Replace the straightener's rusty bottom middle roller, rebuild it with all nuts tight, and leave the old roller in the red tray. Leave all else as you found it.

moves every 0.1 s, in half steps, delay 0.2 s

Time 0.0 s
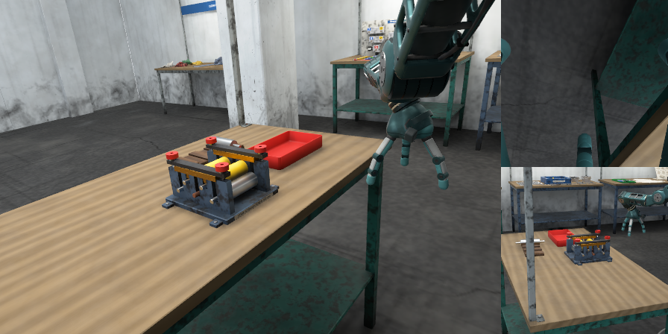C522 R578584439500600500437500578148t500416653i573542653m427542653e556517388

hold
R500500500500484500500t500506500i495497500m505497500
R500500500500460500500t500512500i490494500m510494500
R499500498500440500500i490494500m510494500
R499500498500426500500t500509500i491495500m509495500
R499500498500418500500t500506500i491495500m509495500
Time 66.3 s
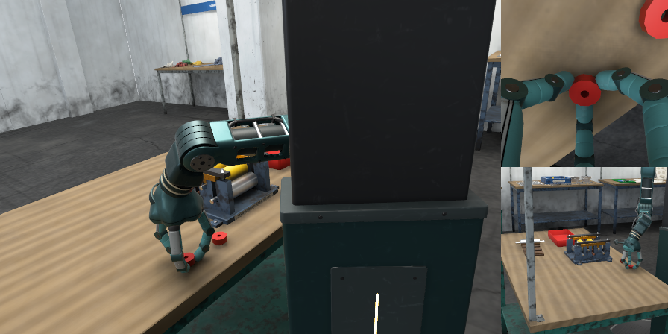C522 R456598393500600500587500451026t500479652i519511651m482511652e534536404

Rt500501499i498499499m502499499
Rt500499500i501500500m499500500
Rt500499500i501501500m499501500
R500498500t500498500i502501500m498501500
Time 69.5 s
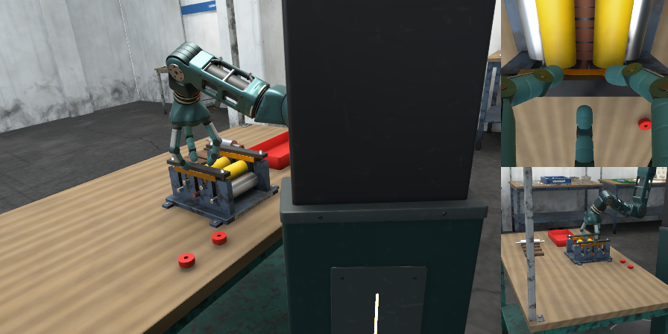C522 R457570452500600500534500406048t500467653i528516653m472516652e520534411

hold
R500500500
hold
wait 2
Rt500505500i496497500m509495502
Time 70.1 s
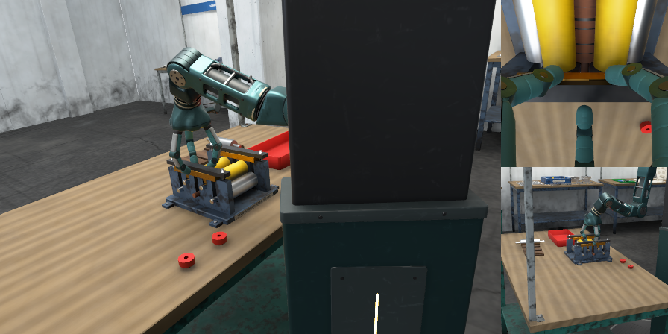C522 R457572452500600500534500406048t500467653i528516653m472516652e521534411

Rm518490493
Rm519489492
Rt500505499i496498499m518489490
Rt500507498i495497499m518490489
Rt500508497i493496498
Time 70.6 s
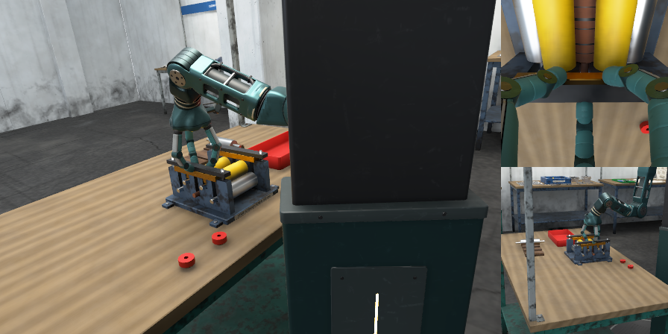C522 R457572452500600500534500406036t500471653i526515653m483510650e521534411

Rt500509496i492495497
Rt500510496i490494496
Rt500510496i489494496
Rt500511496i489493495
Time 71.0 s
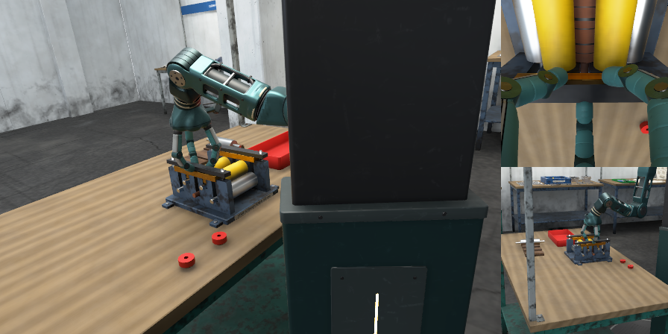C522 R457572452500600500534500406034t500472652i525514653m483510649e521534411

hold
hold
hold
hold
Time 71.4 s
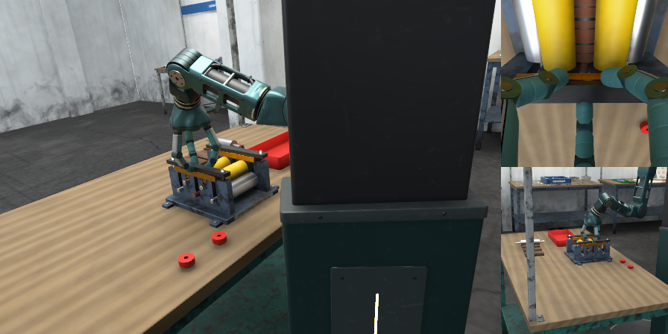C522 R457572452500600500534500406032t500473652i524514652m483510650e521534411

R502496499
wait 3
R498496501498502501500
R498492501
R499480503
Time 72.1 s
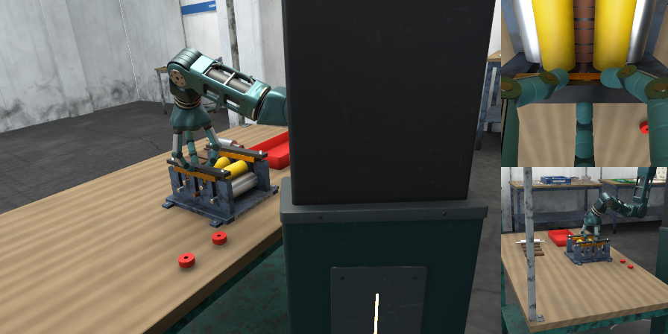C522 R457572452500600500534500406032t500473652i524514652m483510650e521534411

R500470500
R500466500
R500466500
R500476500
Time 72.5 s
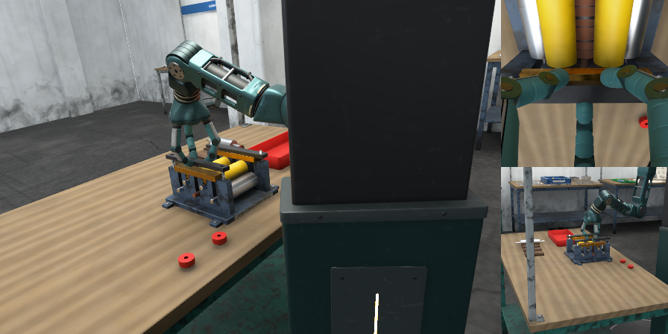C522 R457568452500600499533499406032t500473652i524514652m483510650e520534412

hold
hold
hold
hold
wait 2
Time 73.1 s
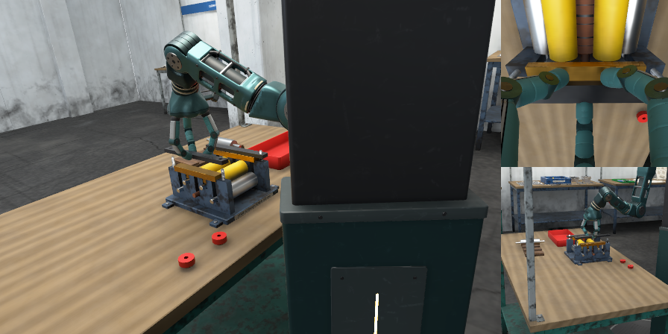C522 R457564452500600499533499406032t500473652i524514652m483510650e518533412

R502500499
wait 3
R483498482
R467502462
R451516441
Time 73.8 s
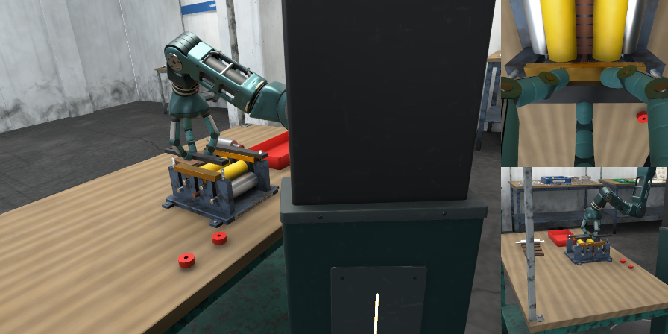C522 R457565452500600499533499406032t500473652i524514652m483510650e518533412

R442534431
R436544425
R438548426
R440548427
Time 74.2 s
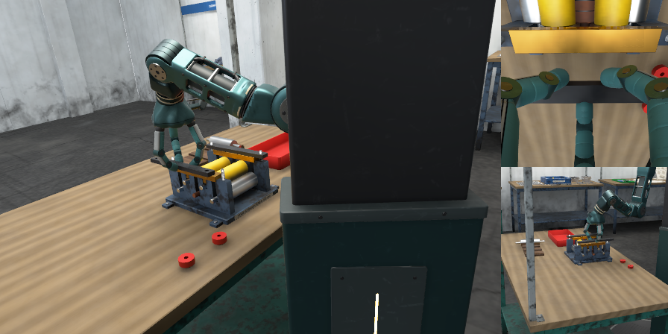C522 R448568442500600499533499406032t500473652i524514652m483510650e514533410

R440550427
R440550427
R440550427
R443554432500500500500
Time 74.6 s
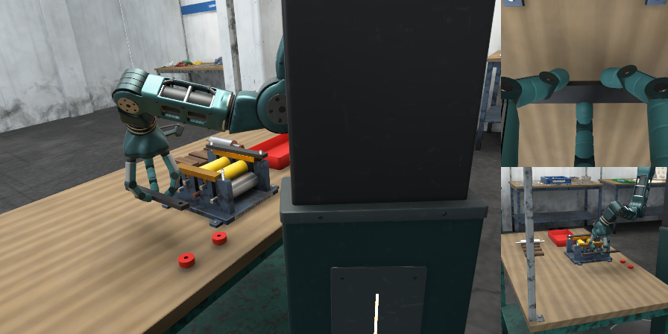C522 R435579426500600500533500406032t500474652i524514652m483510650e506530406

R448558441
R470556462
R490546485
R502528499
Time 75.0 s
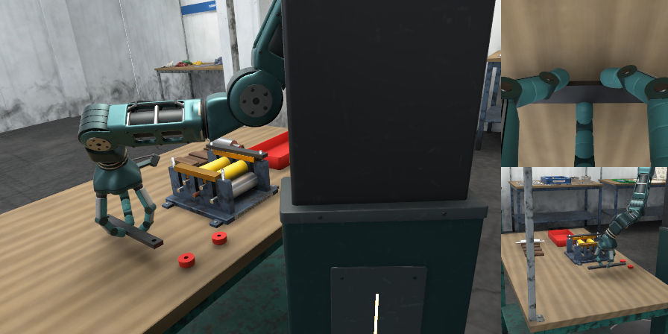C522 R422593411501600500533500406032t500474652i524514652m483510650e491523400

hold
hold
hold
R500500500t500499500i500500501m514492492
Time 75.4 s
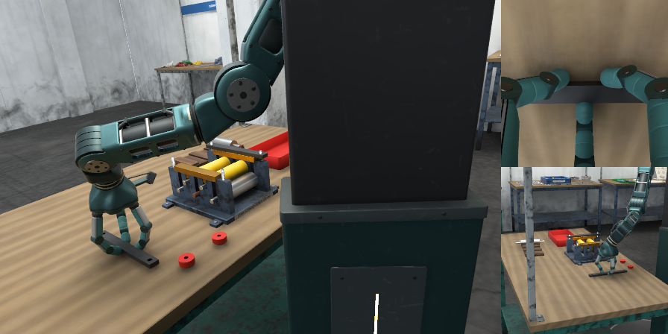C522 R421598410500600500533500406032t500474652i524514652m483510650e490522400

Ri500500501m505497498
Ri501500500m499500500
Rm499501500
R503498501t500499500i502501500m499501500
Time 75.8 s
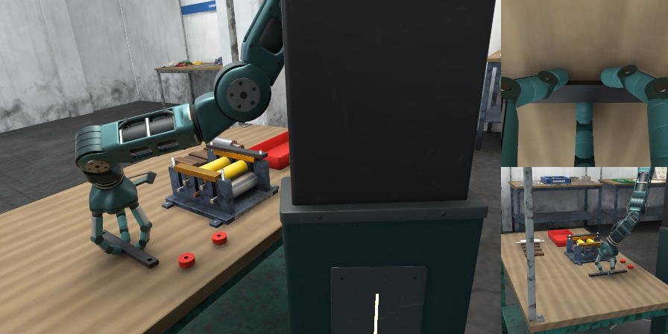C522 R421598410500600500533500406034t500472652i524514653m483510650e490522400

R501492502t500498500i502501500
R501472502t500495500i504502500m495503500
R507454507m493504501
R527444530m493504501
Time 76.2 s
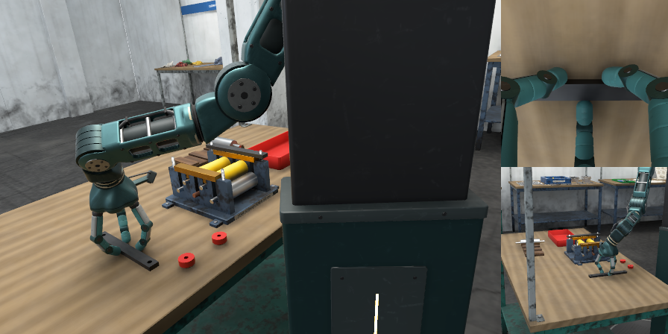C522 R421597410500600500533499406037t500471652i525515652m480512651e490522400

R549444556m495503501
R561446570m497502501
R563448573
R563448573
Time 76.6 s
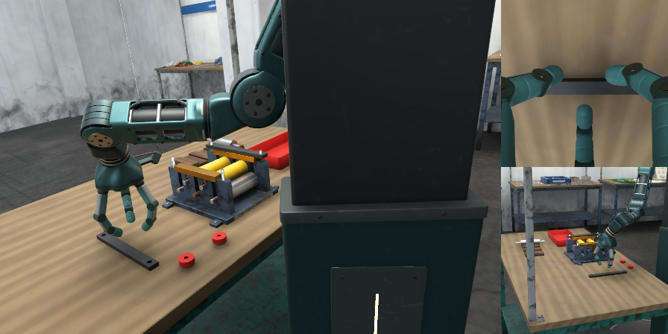C522 R426587416500600500533500406047t500467652i528516652m473515651e498527403

R562448574
R560450573502498499500
R563452573
R564462575
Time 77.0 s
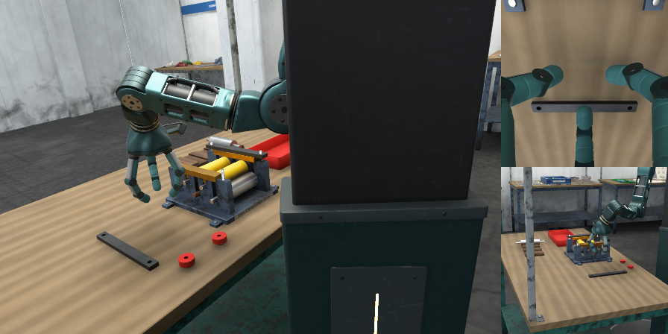C522 R439576431500600499533499406049t500467652i528516652m472516652e509531408

R564478575
R552498559
R535510542
R517510522
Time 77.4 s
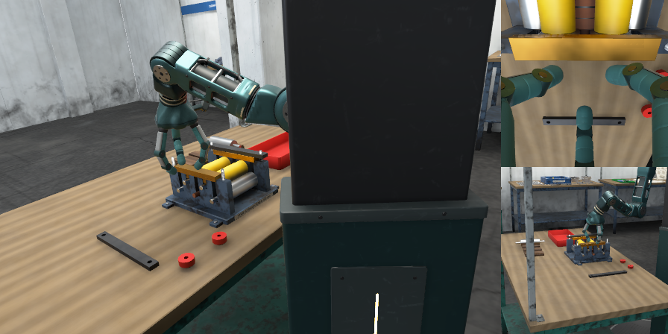C522 R452568447500600500534500406049t500467652i529516652m472516652e517533411

hold
R500502500
hold
R500502500
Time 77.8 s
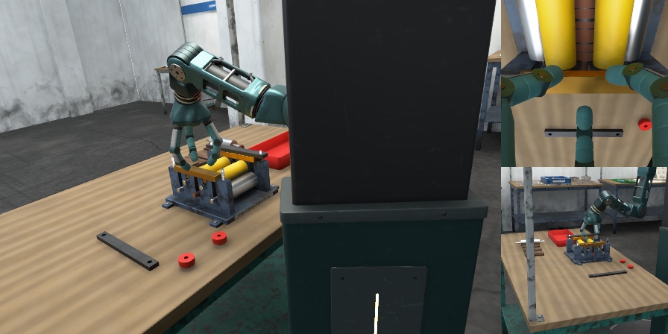C522 R457569453500600500534500406049t500467652i529516652m472516652e520534412

R500512500
R501522497
R501526497
R501520497501500502500
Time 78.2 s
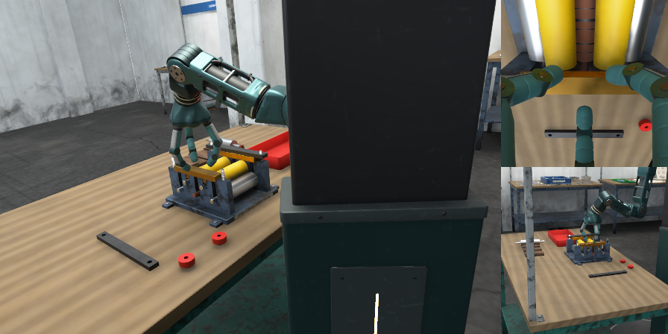C522 R457570453500600500534500406049t500467652i528516652m472516652e520534411

R499512498
R500504500
hold
hold
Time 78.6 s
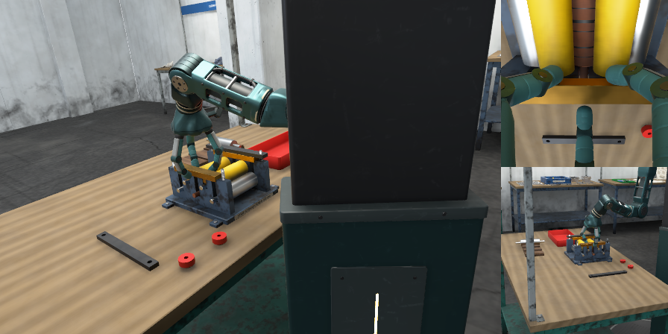C522 R457575452500600500534500406049t500467652i528516652m472516652e522534411

hold
Rt500504500i497498500m509495502
Rm518490493
Rm519489492
Rm518489490
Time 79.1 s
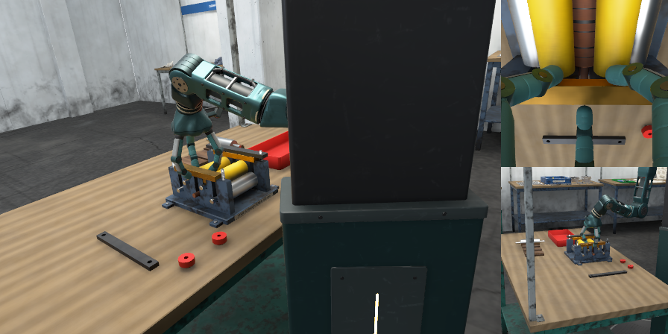C522 R457575452500600500534501406044t500469652i527516652m475515653e522534411

R500500500t500502500i498499500m518490489
Rt500504500i497498500
Rt500505500i495497500
Rt500507499i494497500
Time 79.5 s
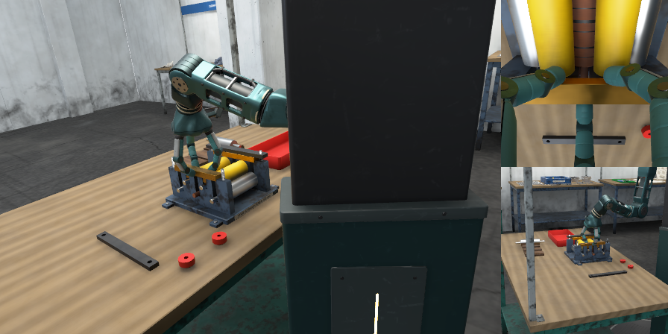C522 R457575452500600500534501406038t500469653i527515653m482510650e522534411

Rt500508498i493496499
Rt500508496i492496498
hold
hold
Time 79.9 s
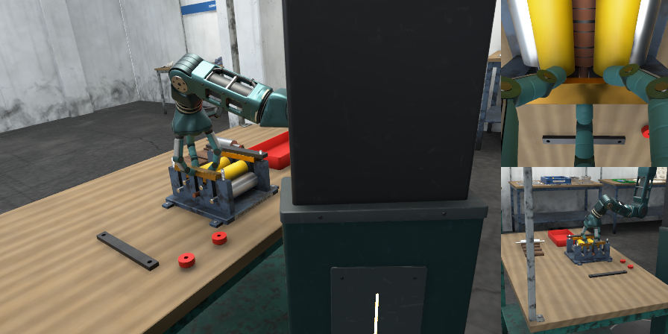C522 R457575452500600500534500406036t500470654i526515653m483510650e522534411

R496498498508500494500
R495494496517500489500
R496482498513500491500
R497470499t500501500i499499498
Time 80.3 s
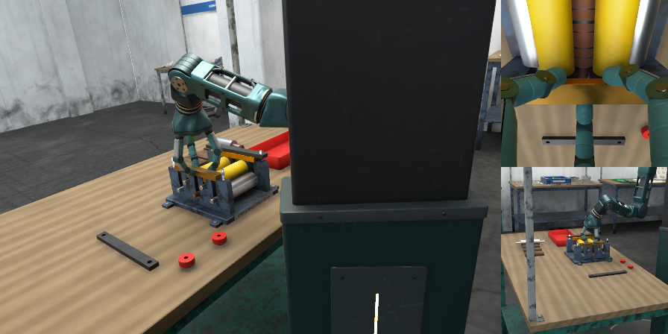C522 R457575452502600502534501406036t500470652i526515653m482510650e521534411

R500464500i498499497
R500464500i497498496
R501476502t500503500i495497496
R500488500t500505499i494496497
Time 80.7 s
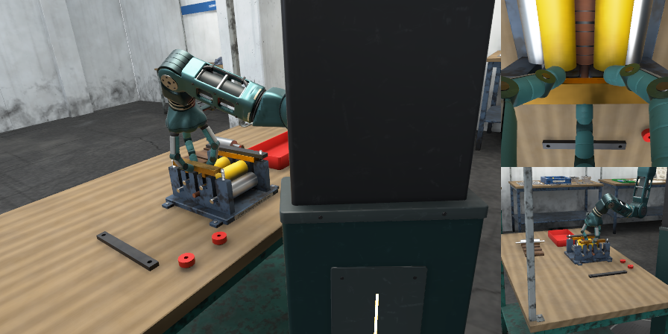C522 R457569452506600508534505406038t500469653i527516652m483510649e518534411

Rt500506499i492496499
hold
R501494497
R498482489500496500500
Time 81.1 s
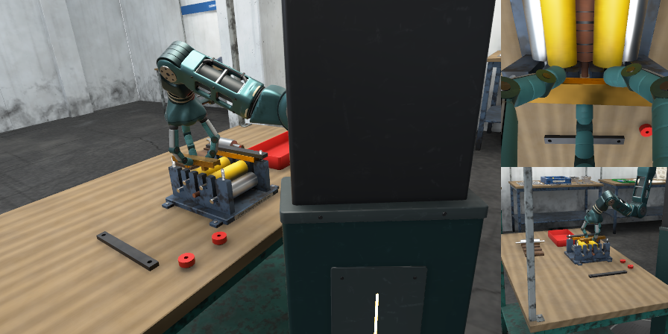C522 R457567452506600508534505406037t500470653i526515651m483510649e518534411

R491470472500488500500
R480486441501478502500
R470512412501468502500
R467528400500462500500
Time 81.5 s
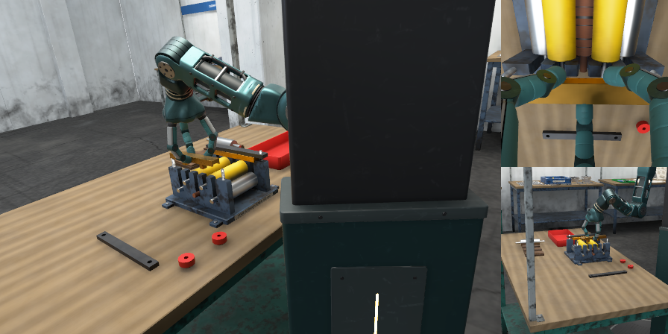C522 R456564449506600508537505407037t500470653i526515653m483510649e517534411

R465530401498460501500
R467528407499460503500
R470528412499460503500
R469526415498460501500
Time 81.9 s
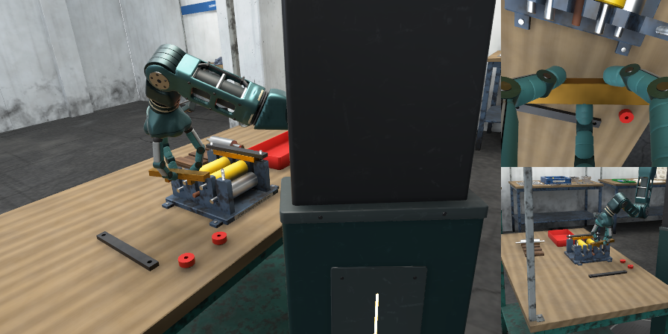C522 R448570428502599510562506422037t500470653i526515653m483510649e521534405

R469526415498462501500
R469524415499462503500
R469524415498460504500
R469524415497460502500
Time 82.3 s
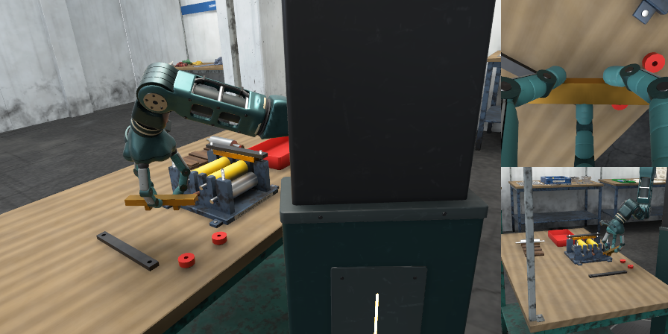C522 R442576410499599510581507442037t500470653i526515653m483510649e520534402

R468524413498460501500
R468526408498460501500
R467530404497460502500
R467536404497462502500
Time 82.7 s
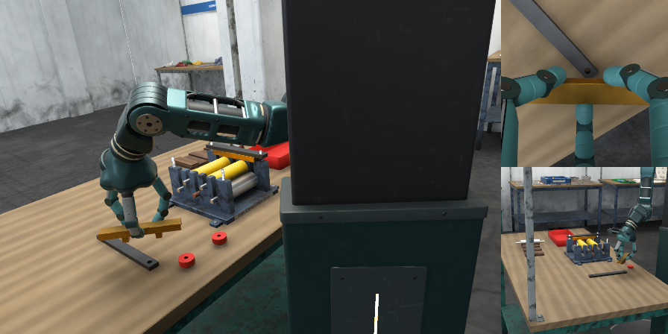C522 R436581394495599509593507465037t500470654i526515653m483510649e518534400

R469542410498466501500
R478546442499478503500
R492546477498488501500
R501530497
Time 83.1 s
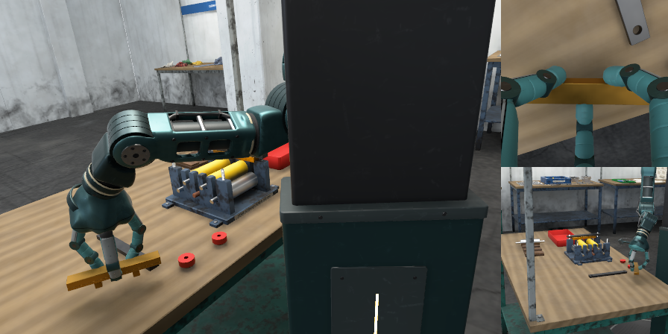C522 R428590373493600507599508493037t500470654i526515653m483510649e510531394

hold
hold
R501504502t500501499i499500500m513493493
Rm505497498
